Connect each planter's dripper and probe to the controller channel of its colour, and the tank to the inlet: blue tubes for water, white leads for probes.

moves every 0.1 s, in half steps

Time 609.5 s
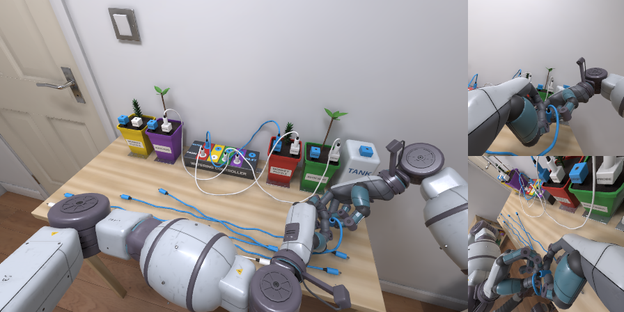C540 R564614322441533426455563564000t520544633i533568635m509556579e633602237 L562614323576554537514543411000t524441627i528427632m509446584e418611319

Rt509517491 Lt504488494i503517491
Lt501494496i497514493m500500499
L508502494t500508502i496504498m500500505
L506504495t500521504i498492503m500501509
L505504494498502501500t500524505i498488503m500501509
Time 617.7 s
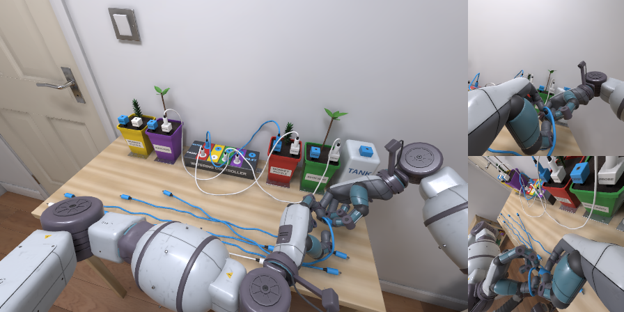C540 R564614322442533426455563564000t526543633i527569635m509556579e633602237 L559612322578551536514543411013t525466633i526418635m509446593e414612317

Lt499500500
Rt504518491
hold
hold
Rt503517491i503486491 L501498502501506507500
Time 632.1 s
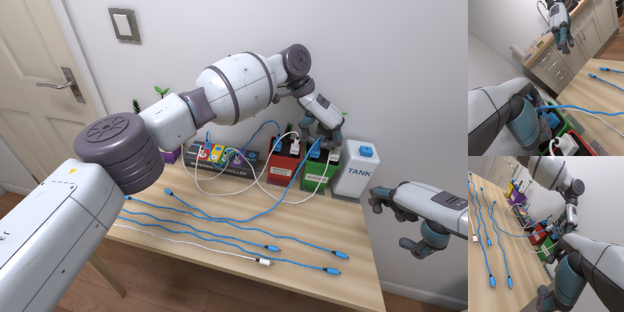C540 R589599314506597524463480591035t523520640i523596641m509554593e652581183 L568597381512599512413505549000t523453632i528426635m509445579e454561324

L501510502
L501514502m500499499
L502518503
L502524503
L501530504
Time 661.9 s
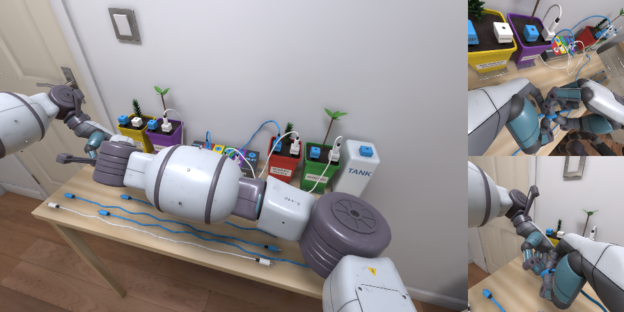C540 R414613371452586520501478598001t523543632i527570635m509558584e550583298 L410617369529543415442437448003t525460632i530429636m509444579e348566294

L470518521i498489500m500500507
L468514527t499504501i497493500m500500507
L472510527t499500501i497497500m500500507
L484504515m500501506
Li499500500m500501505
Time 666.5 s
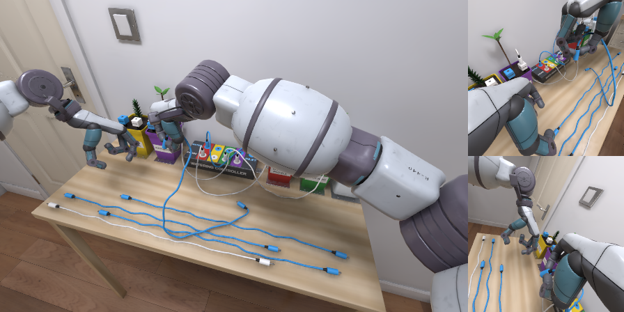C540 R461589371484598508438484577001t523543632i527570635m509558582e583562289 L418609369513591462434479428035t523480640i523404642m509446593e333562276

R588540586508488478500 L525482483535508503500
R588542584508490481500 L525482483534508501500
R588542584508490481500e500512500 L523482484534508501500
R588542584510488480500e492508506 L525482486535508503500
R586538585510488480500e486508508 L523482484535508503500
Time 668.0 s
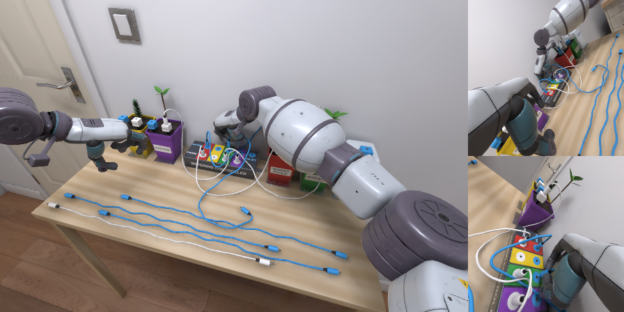C540 R501621414511598518423497564001t523543632i527570635m509557582e574575293 L430600363506597523423519439035t523480640i523404642m509446593e323565260

L500500500
hold
R500502500502498499500
R500510500500498497500
R499518498
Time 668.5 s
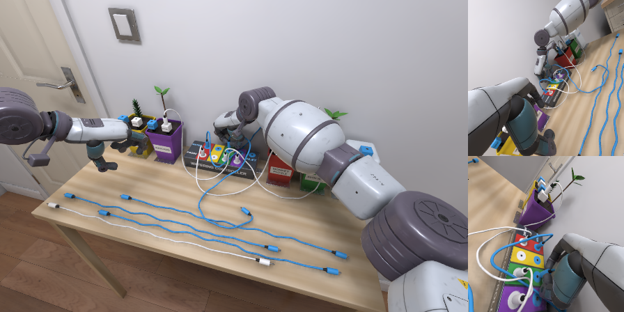C540 R501622414512598518423498563001t523543632i527570635m509557582e574575293 L430600363506597523423519439035t523480640i523404642m509446593e323564260

R499518498
R500516500
R501516502
R500518500m500499498
R500522500
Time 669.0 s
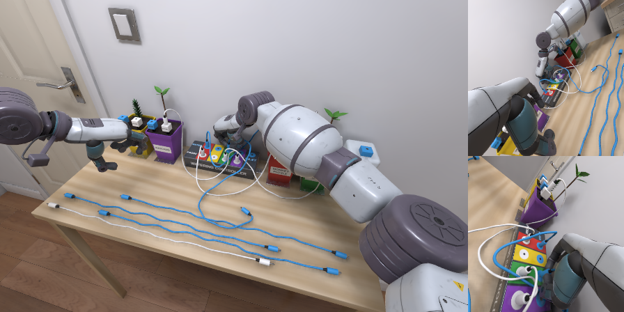C540 R501625414512597519423497563001t523543632i527570635m509557581e574577293 L430599363506597523423519439035t523480640i523404642m509446593e323564260

R501528502499500498500
R501532502
R501538502
R501542502
R501540502
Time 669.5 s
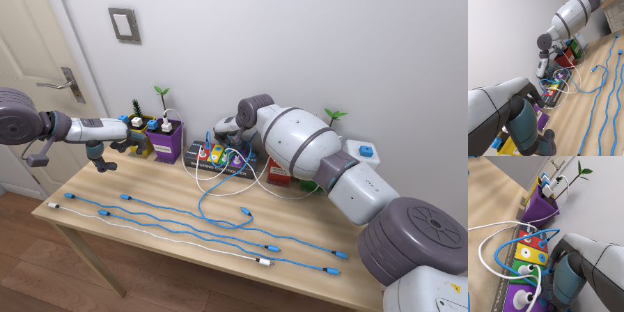C540 R501627414512597519423497563001t522543632i527570634m509557580e573579293 L430599362506597524423520439035t523480640i523404642m509446593e323564260

R501538502
hold
hold
R500520500e505498496
R500506500e503488500
R500500500e503488500
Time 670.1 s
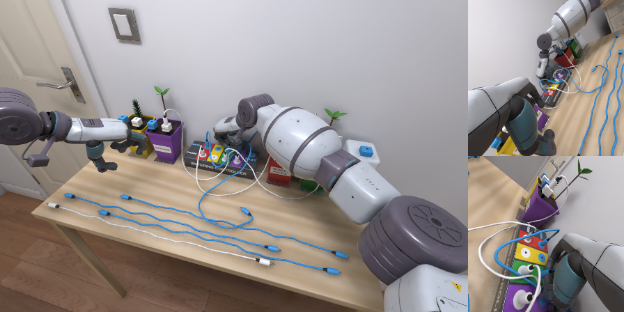C540 R501627414512598518423498563001t523542632i527570634m509557580e573578293 L430600363506597523423519439035t523480640i523404642m509446593e323565260

R500496500e502496499
R500496500
hold
hold
hold
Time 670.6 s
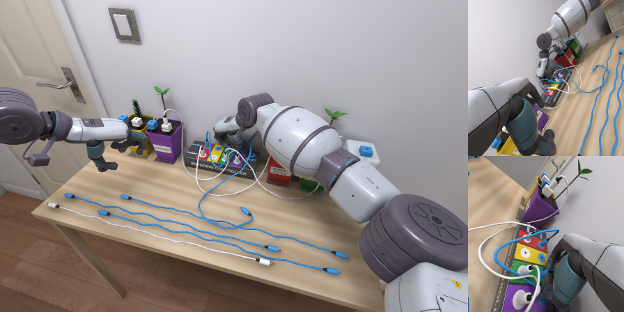C540 R501626414513598518423498563000t523543632i527570635m509557581e574577293 L430600363506597523423519439035t523480640i523404642m509446593e323565260

Rt504520490i504481489m500499499 L520502497t501497494i501503494
Rt503510495i502493495m500498504 L542504495497500500500t501493493i501507494
Rt501497500i499507499m500498509 L565506492496498501500t501491494i502509495
R499494496t501492502i498512500m500500508 L578508493494496502500t500490497i501510498
R491474485t501491502i498513501m500501509 L584508490494498502500t500493499i501506499e538480562
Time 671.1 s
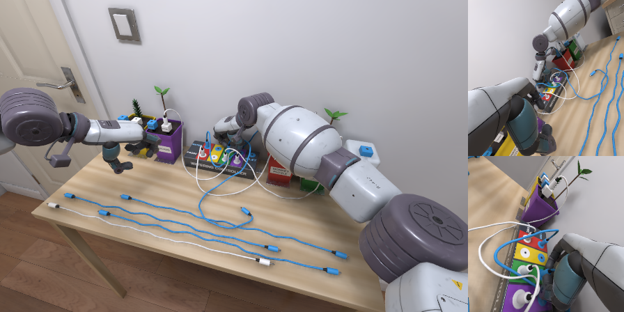C540 R501626413513597518423498563005t524540633i527575634m509555588e574577293 L442601362505598521424517437021t524471633i525413635m509446593e327563267

R482448471t501493501i499508501m500499508 L585508489493498501500t500495500i500505500
R479418453t501498499i500502500m500499507 L584506488493498501500t501499500i501505500
R484404437500502500500t500500499i500499500m500499503 L584508488494496502500
R503400426501506502500m500500499e566448471 L584506490494496502500t500499500e551478562
R526412419504510505500m500500497e585452459 L585508492494498502500t500497500e552476561
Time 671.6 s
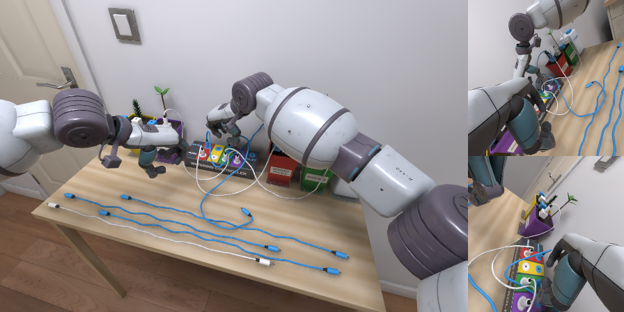C540 R498606401513597519424498565014t524534633i526582635m509554596e583567289 L463603359503599515425512435013t524467633i526420635m509446593e338559283

R559438413509518508500t500501500e612468438 L584506490494498502500t500501500e555480558
R580458410513524510500e624484421 L585506489493498501500t500498499i500503499m500500499e560484557
R593474407514528512500e627496409 L585506489493498501500t500499500i499500500m500500501
R593476407515530513500 L584508490493498501500t500499500i500501500m500500501
R593480407514532515500 L584508490494496502500t500499501i500498501m500500501
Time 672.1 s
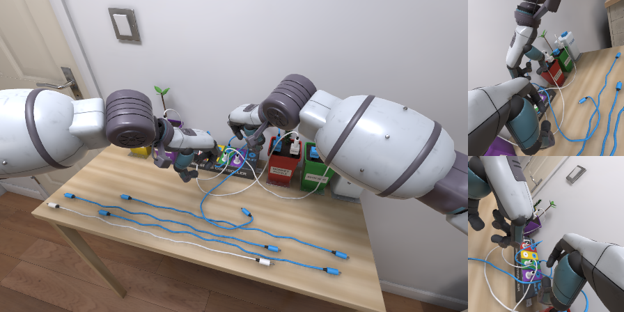C540 R516595379510595529439483578013t524535633i526582635m509554593e613563269 L484605356502600508426507433010t524464633i526421635m509446593e354554298

R591480409514532515500 L584508490494496502500t500499500
R592478410514530512500e588512398 L584510490494498502500e572486547
R594478409516530511500e580512395 L582516492493498501500e571488546
R593478407514532512500e575510388 L577526491493498501500e570496544
R592478410514532512500e568510386 L571538490496498501500e564508539
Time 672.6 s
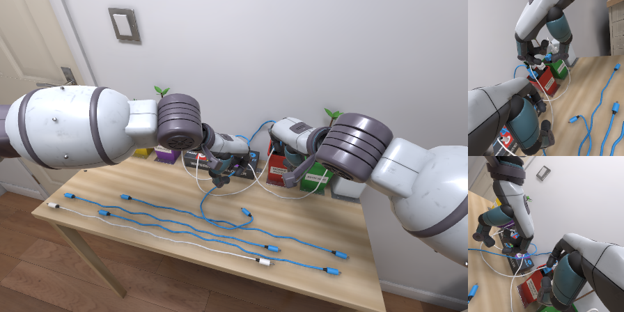C540 R539589356508591540465465587013t524535633i526582635m509554593e635566243 L505608353500600502428502431010t525464633i526420636m509446593e372552310

R592480410514532512500e560512385 L553558494497498500500e550520532
R592482410514532512500e555516381 L535572496497498500500e533530523
R591478412516532511500e546512380 L514580499e517536515
R588480414516530511500e539506381 L504580499e505536506
R573484428512526509500 L500568500
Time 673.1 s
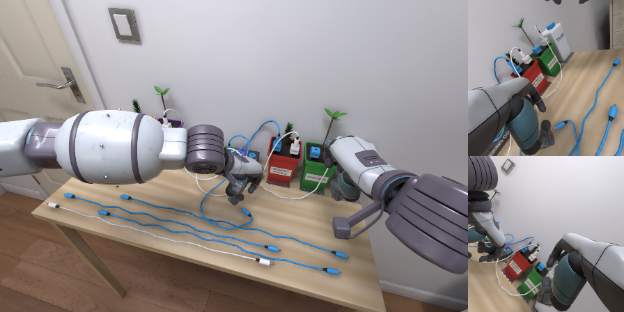C540 R562583334511586550493450587013t524535633i526582635m509554593e648569213 L513626352500600500429500430010t525464633i526420636m509446593e380559315

R555488447508518507500 L500550500
R529494472502510503500 L500528500
hold
R501502502
R501502502
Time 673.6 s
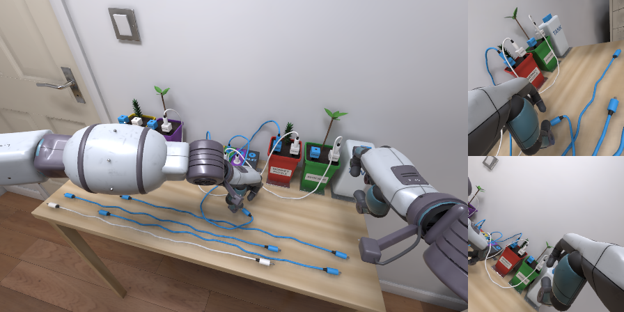C540 R570582327512584552502447585013t524535633i526582635m509554593e650570203 L513633352500600500429500430010t525464633i526420636m509446593e381563316

hold
hold
L502516499500504500500
L500532497501506502500
L500542497
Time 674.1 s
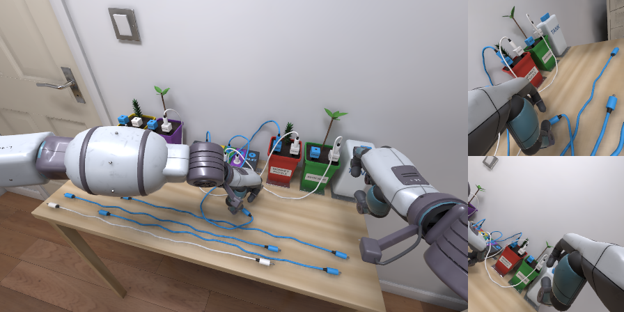C540 R570582327512584552502447585013t524535633i526582635m509554593e650570203 L513636352500600500427500431010t525464633i526420636m509446593e381564316

L500538497500502500500
L500530497
L500518500e497504500
L500508500
hold
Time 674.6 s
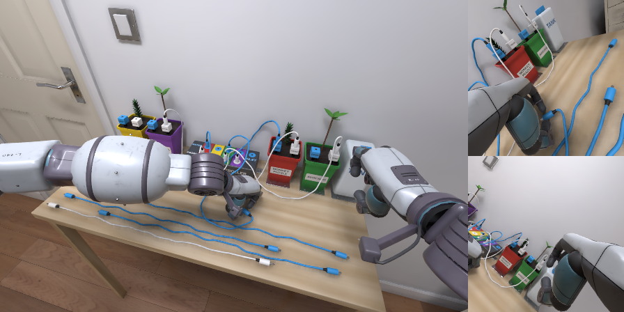C540 R570582327513584552502447585013t524535633i526582635m509554593e650570203 L513642352500600500427500432010t525464633i526420636m509446593e381567316

hold
hold
R493500501499500506500 Lt500499500i500502500
R487502503497500510500 Lt499495500i500505500
R479504506494500515500 Li500505500
R475504507494500518500 Lt500496500i501505500
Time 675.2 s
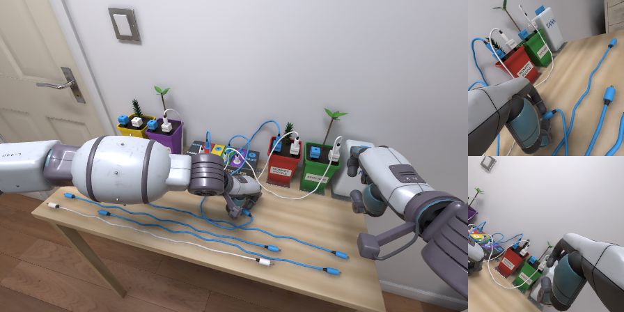C540 R567582327507586550505449586013t524535633i526582635m509554593e650570204 L513642351500600500427500432005t524460633i526424636m509446593e381567316

R474504505493500521500 Lt500498500i501505500
R474504505493500521500 Lt500498500i500505500
R474504505493500521500 L500500500t500497500i500505500
R474504505492500519500 Lt500499499i500503498m500500499
R474504505492500519500e497496515 Lt502492496i502508495m500500496
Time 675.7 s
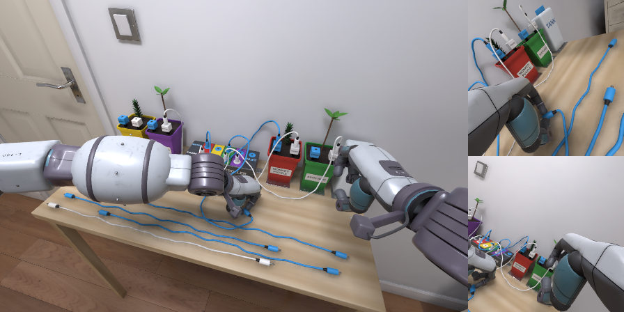C540 R560583329492589545514456589013t524535633i526582635m509554593e649571209 L513642351500600500427500432000t524458634i527429636m509446593e381567316

R475504507493500521500 L500496500t502486492i503513491
R475504507493500521500 L500470500t502485492i503514491m500500496
R474506505492500522500 L502442499493500501500t502484492i503516491m500500496
R474506505492500522500 L509430495476500501500t502485493m500500496e510460503
R474506505493500521500 L518438491457500500500m500500496e531464511
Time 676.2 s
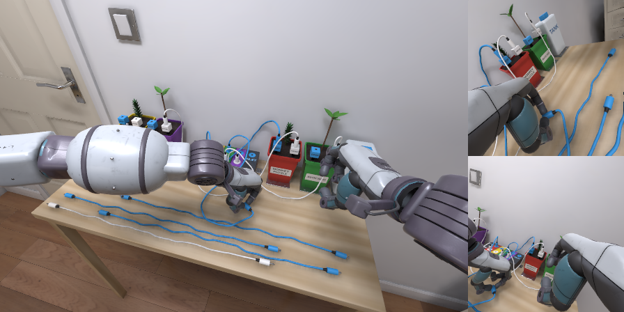C540 R552585330476589539521466592013t524535633i526582635m509554593e648571213 L514633351499600494427495432000t524456632i527430635m509445587e382563316

R475506507492500519500 L524452489446500502500m500500496
R475508507492500519500 L526466488443500501500
R473506508493500521500 L524472489442500500500m500500496
R472508507493500521500 L522476486442500500500
R472510507493500521500e496506511 L522478486443500501500e552524518
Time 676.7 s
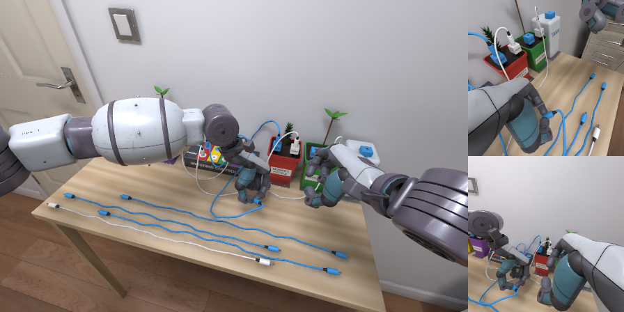C540 R545586331461586533526476594013t524535633i526582635m509554593e647574217 L519623346499586448427464442000t524456632i527430635m509445581e392564320

R473516508493500521500 L523478484444500500500m500499498e554524517
R477528510495500516500 L525478486444500500500e555530515
R480540510496500511500 L522482486446498502500e554538514
R486540508498500507500 L520486487450500501500e550536512
R491538507 L516488488458500502500
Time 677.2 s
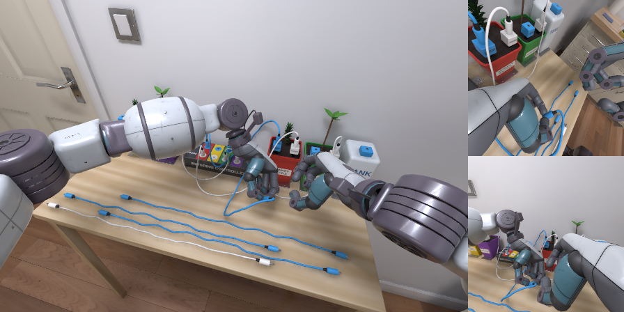C540 R539593333450582529528484595013t524535633i526582635m509554593e646578220 L525616340498553415428441464000t524456632i527430635m509444579e405571324

R493536508 L508492491476500501500
R493534508 L502496496490500500500
R491532507
R489526506 L500500500
R494516505
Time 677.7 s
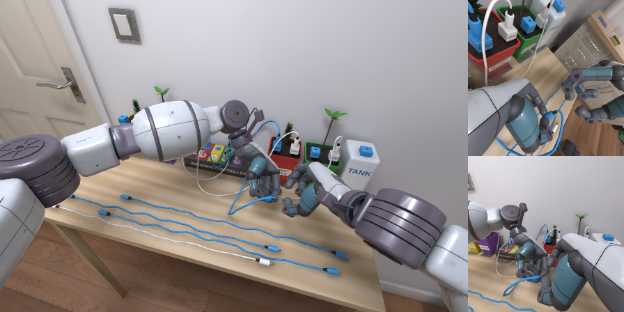C540 R537602335450581529528484594013t524535633i526582635m509554593e644583221 L526615339498543410428437472000t524456632i527430635m509444579e408574324

R498506501
hold
hold
R488516507500502497500
R475532514504506495500e486514531
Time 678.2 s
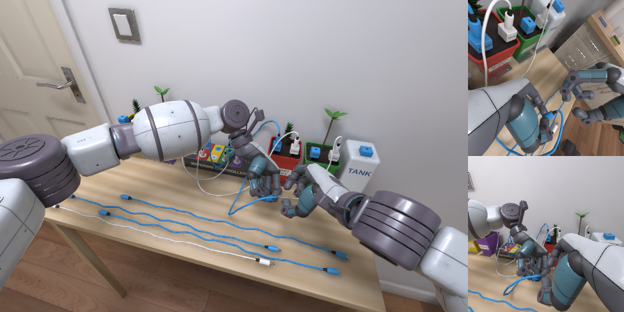C540 R536603336450582530529483594013t524535633i526582635m509554593e644584223 L526615339498543410428437471000t524456632i527430635m509444579e408574324

R469544519505508494500
R471538518505506494500
R480526510502504496500
hold
hold
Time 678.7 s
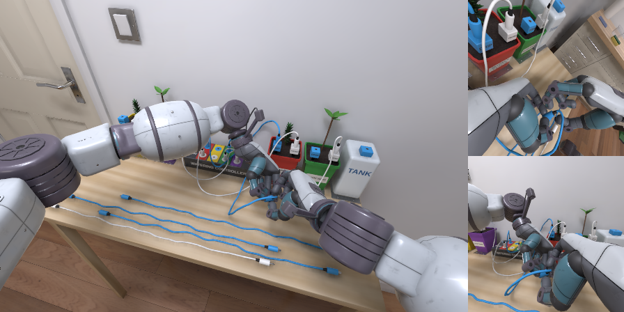C540 R530611340455583534532480592013t524535633i526582635m509554593e640588230 L526615339498543410428437472000t524456632i527430635m509444579e408574324

hold
R494506502t500503500i501497500
R491510505t500504500i501495500
R489510506499500498500
R492506503i500495500
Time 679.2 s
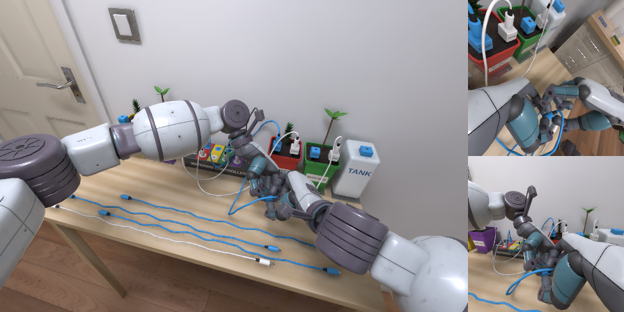C540 R529612340455583534532480592008t524538633i527578635m509554593e639589231 L526615339498543410428437471000t524456632i527430635m509444579e408574324

R496504501t500502500i500495500
R498502501i500495500
Rt500503500i500499500
Rt500503500i500501500
Rt500504500
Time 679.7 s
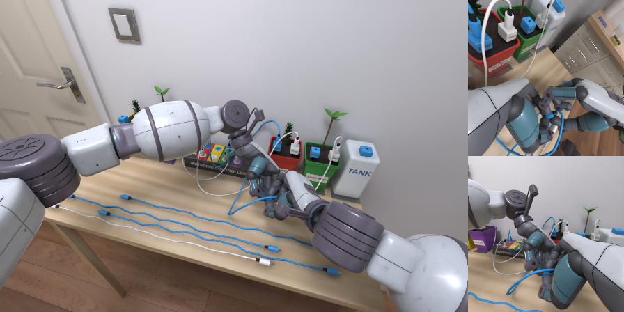C540 R529612341456583533532480593003t524541633i527574635m509554593e639589232 L526615339498543410428437471000t524456632i527430635m509444579e408574324

Rt500504500
R500502500t500503498i501496498m500500499
Rt501511494i502487494m500500497
Rt503519489i504480489m500499496
R500500500t503522488i504479488m500500496
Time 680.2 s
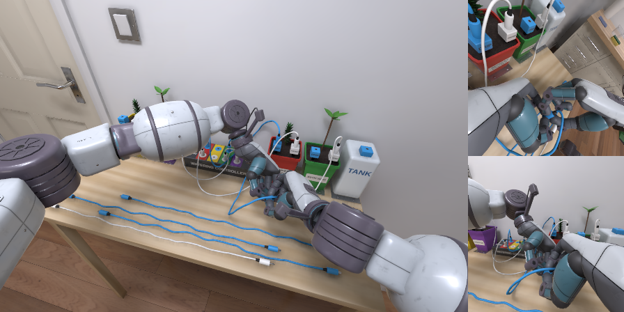C540 R529613341456583533532480593000t525544632i527572634m509554590e639590232 L526615339498543410428437472000t524456632i527430635m509444579e408574324

Rm500500496
Ri504479488m500500496 Lt502492497i502508496
Rm500500496 L500502500t499500500i500501500
Rm500500496 L498502501t500501500i500499500
L498504501
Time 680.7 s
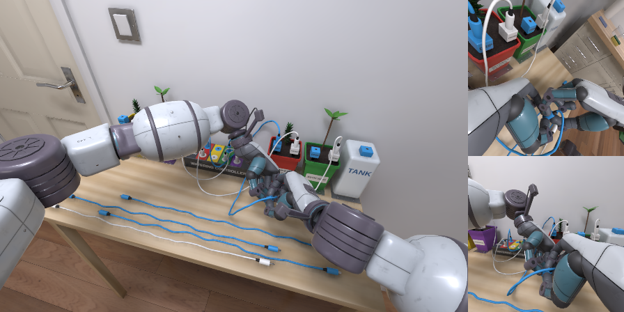C540 R529613340456583533532480593000t524545633i528572635m509554584e639590232 L526615339498543410428437471001t524458633i527429636m509444579e408574324

Rm500500496 L496506501t500500499i500499499
L492508503t500501499i500499500
L486512511t500505500i499494500m500500501
Rm500501498 L480516520t500510501i498488500m500501506
L476516531t500508501m500500507
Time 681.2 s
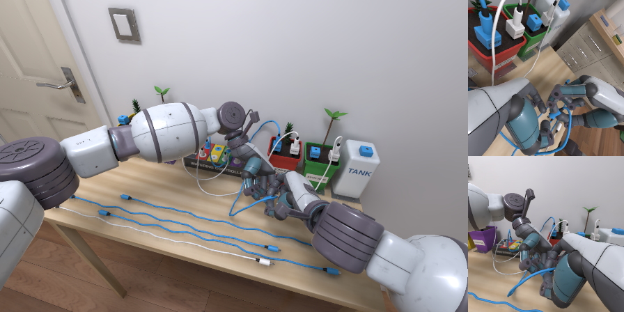C540 R529613340456583534532480592000t524545633i528572635m509555580e639590232 L523618342498543410428437471012t524465633i526421635m509445582e407575324

L477512538t500503501i499495500m500500507
L483506534m500500507
Lt500498500m500501506
Lm500501505
hold
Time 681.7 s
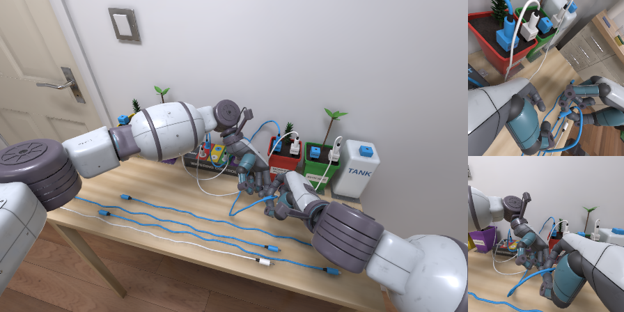C540 R529613340456583534532480593000t524545633i528572635m509555579e639590232 L520619347498543410428437471013t524465633i526418635m509446592e408577324

hold
L498494497510500500500t501502500i500498500
L497486492522500498500t500506500i499494500e472470497
L496476485533500497500t500509501i499491500e455456492
R503496500502500499500 L495474481539500498500t499511503i498490503e450454488
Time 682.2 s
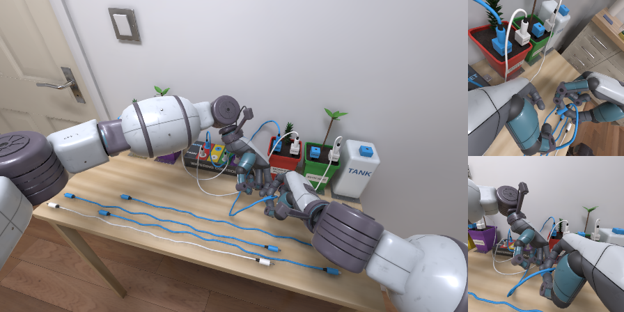C540 R529613341456583533532480593000t524545633i528572635m509555579e639590232 L520617346499557418427443462023t524472634i525411635m509446592e403572323

R513488510501490492500 L492472481543502497500t497509506i498491506e449454487
R526478523502478483500 L492474481543502497500t497505504e451456485
R542466538503468475500 L492476481542502495500t498503503i499497503e452458484
R551456546504460469500 L495474481542500495500t500502502
R555452548504456466500 L494474479542500495500
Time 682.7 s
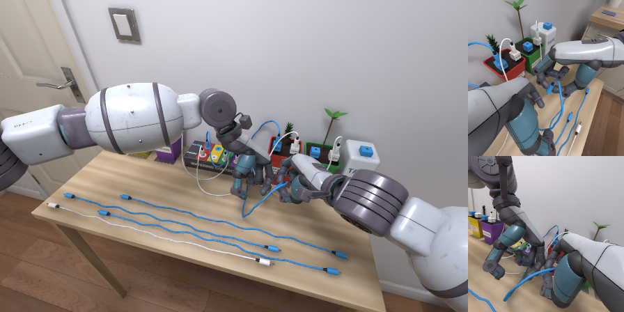C540 R538606348465590526504474596000t524545633i528572635m509555579e641581231 L518611342500583445425463445035t521480640i523404641m509446592e391561320

R555450548504456466500 L494476479543500497500
R557454547503456465500e497442512 L493476478542502498500t501500500
R555452548505456464500 L494476479542502498500
R555454548506456465500 L493476478542502495500t501500500e468464482
R554454547504456466500 L493478478542502495500
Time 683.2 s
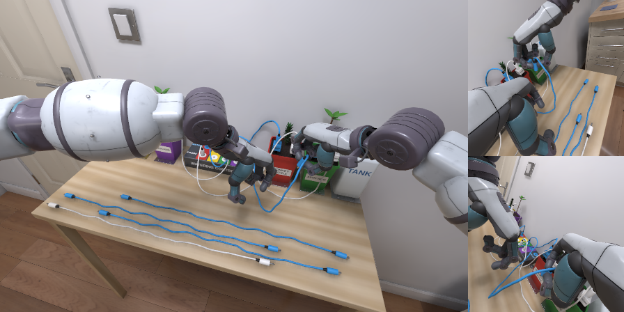C540 R553594360485597520460476589000t524545633i528572635m509555579e639568235 L516606338502598479424488437035t523480640i523404641m509446592e382552315

R554454547503456465500 L493478478542502495500
R552458551503456465500 L494480479543500497500
R554478567504460466500 L494482479542500498500
R553502578503466472500e460490562 L494482479540502496500
R539522573502478483500e465500550 L496486482533502497500
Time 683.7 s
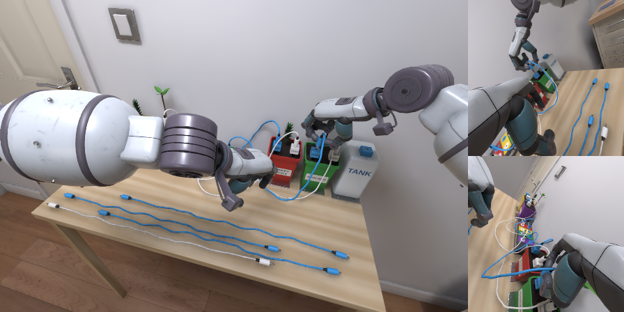C540 R567589376505598520428489569000t524545633i528572635m509555579e631563248 L515601334506599515423514438035t523480640i523404641m509446592e376548311

R523532558 L496490488524500499500
R510524533 L498494494513500500500
Rt504522487i504478486m500501499 L500498497
R502500499
R500500497502500499500 L499500498500500500500
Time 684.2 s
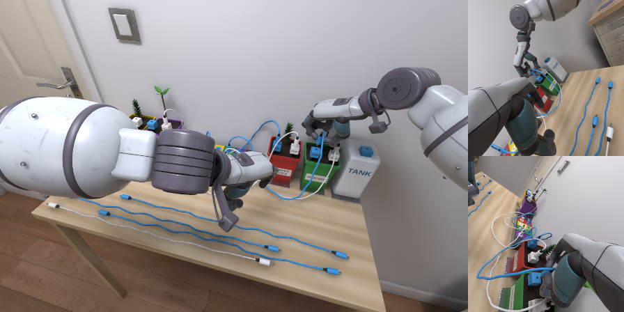C540 R569592381506598521427490567000t524545633i527572635m509556579e628564253 L515600333506597523423519439035t523480640i523404641m509446592e375547311

R500502500
hold
R500506500499500498500
R499514498496500498500
R497518500496500498500
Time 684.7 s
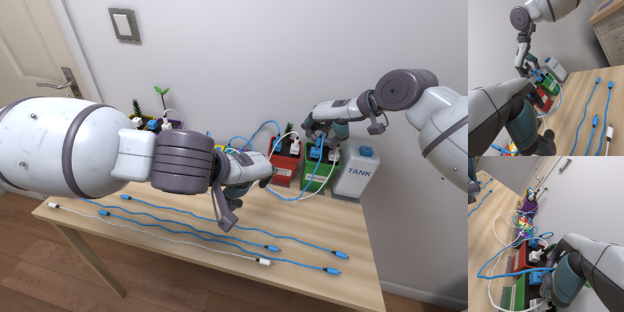C540 R569594381507598520427492567000t524545633i527572635m509556578e628565253 L514600333506597523423519439035t523480640i523404641m509446592e375547311

R498518501
R500514500
R500512500
hold
hold
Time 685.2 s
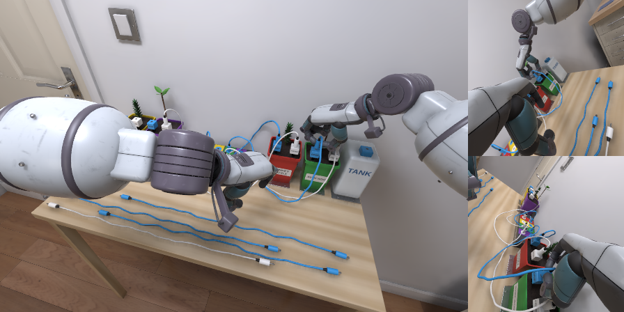C540 R569596381507598519427492567000t523545633i527572635m509556578e627566254 L514600333506597523423519439035t523480640i523404641m509446592e375547311

hold
R501512502
R502516503
R502520503
R501522502
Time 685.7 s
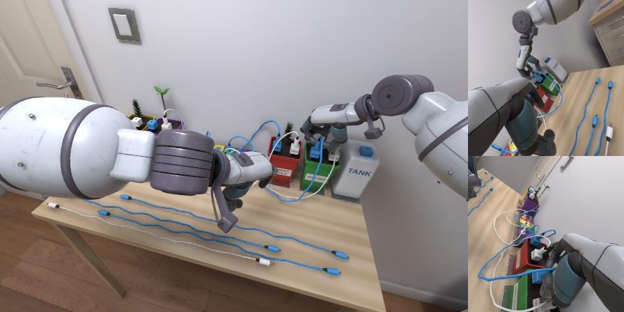C540 R569596381507598520427492567000t523545632i527572635m509556578e627566254 L514600333506597524423520439035t523480640i523404641m509446592e375547311

R501522502
hold
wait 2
R502526503
R502532503
R504536505
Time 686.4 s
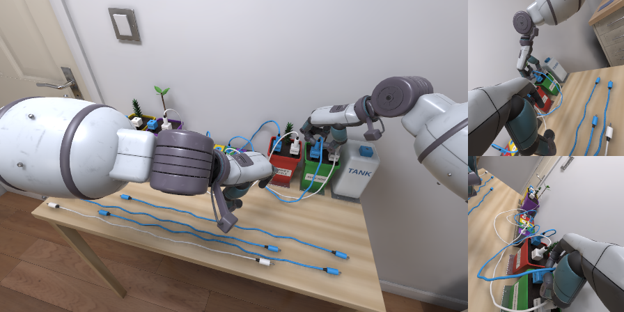C540 R569597381507598520427492567000t523545632i527572635m509556578e627567253 L514600333506597524423520439035t523480640i523404641m509446592e375547311

R504538505
R504532505
hold
hold
hold
R501518502e502496499
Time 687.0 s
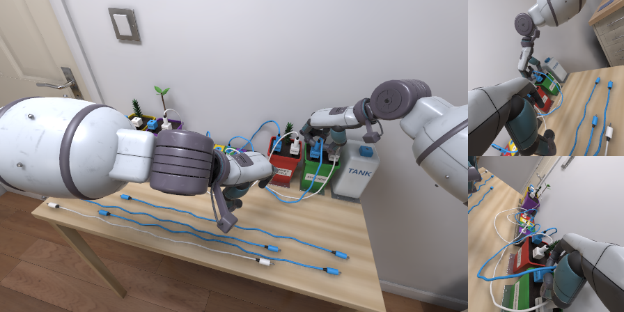C540 R569599381507598520427492567000t523544632i527572634m509556578e627568253 L514600333506597524423520439035t523480640i523404641m509446592e375547311

R500510500 Le502494499
R500506500
R500504500
hold
R500504500
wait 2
R500500500
hold
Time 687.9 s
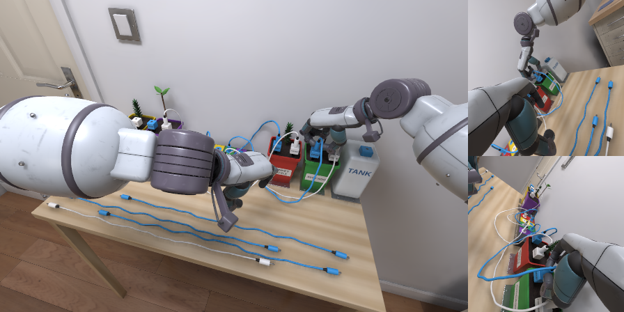C540 R569599381507598519427492567000t523545632i527572634m509556578e628566253 L514600333506597523423519439035t523480640i523404641m509446592e375547311

hold
hold
R500500500
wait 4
R500502500t504520489i504481489m500499501
R500504500t503510495i502491495m500499506
R500506500t502498500i500502500m500498512
Rt501493501i499507501m500500510
